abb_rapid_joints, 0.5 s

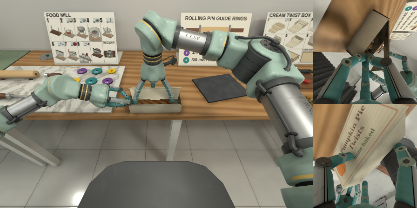R joints 97 10 -83 87 -130 119 33, 527 13 103, 9 0 -100, -99 -6 -9, 120, tips 0 -40 144, 71 41 147, -71 41 147. L joints 59 56 -59 111 -90 54 11, 515 119 64, 23 -83 -51, 90 -1 43, 0, tips 0 7 146, 4 -1 146, -6 -1 147. Torso joints 247. Base. Head 0 46. Camera 123 2 464, 68 0 -73, 0 -100 0
T_ROB_R: MoveAbsJ [97.2,10.1,-83.2,87.4,-129.6,119.4,33.4], vmax, fine, tool0;
T_ROB_R: g_MoveTo 119.8;
T_ROB_R: Set_thumb [0.0,-39.8,143.9];
T_ROB_R: Set_index [71.1,41.2,146.9];
T_ROB_R: Set_middle [-70.8,41.0,146.7];
T_ROB_L: MoveAbsJ [59.4,55.9,-59.5,111.3,-89.5,54.3,10.6], vmax, fine, tool0;
T_ROB_L: g_MoveTo 0.0;
T_ROB_L: Set_thumb [0.0,7.4,146.5];
T_ROB_L: Set_index [3.7,-1.3,146.2];
T_ROB_L: Set_middle [-5.9,-1.2,147.0];
Set_torso [246.8];
Set_base [0.0,0.0,0.0];
Set_head [-0.1,45.8];

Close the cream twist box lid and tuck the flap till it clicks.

T_ROB_R: MoveAbsJ [96.8,10.0,-83.4,86.8,-129.1,119.5,32.9], vmax, fine, tool0;
T_ROB_R: g_MoveTo 117.4;
T_ROB_R: Set_thumb [0.0,-39.9,144.3];
T_ROB_R: Set_index [68.6,39.3,146.9];
T_ROB_R: Set_middle [-65.8,38.0,147.7];
T_ROB_L: MoveAbsJ [59.1,55.6,-59.9,111.0,-89.7,54.3,10.6], vmax, fine, tool0;
T_ROB_L: g_MoveTo 36.6;
T_ROB_L: Set_thumb [0.0,-17.4,129.8];
T_ROB_L: Set_index [-26.6,15.6,118.4];
T_ROB_L: Set_middle [26.5,15.7,118.6];
Set_base [0.0,0.1,0.0];
